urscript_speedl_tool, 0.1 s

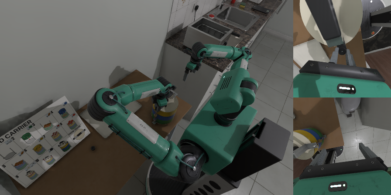R 360 783 846, 0 100 -1, 68 1 73, 110. L 136 849 604, 0 100 0, 35 0 -93, 24. Base. Camera 1034, 6 78 63, 100 -8 0

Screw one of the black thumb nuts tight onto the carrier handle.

speedl(in_tool([0.000, 0.000, 0.000, 0.00, 0.00, 0.00]), a=5) # right
rq_move(1) # right
speedl(in_tool([0.000, 0.000, 0.010, -0.02, 0.00, 2.18]), a=5) # left
rq_move(254) # left
set_base([0.000, 0.000, 0.00])
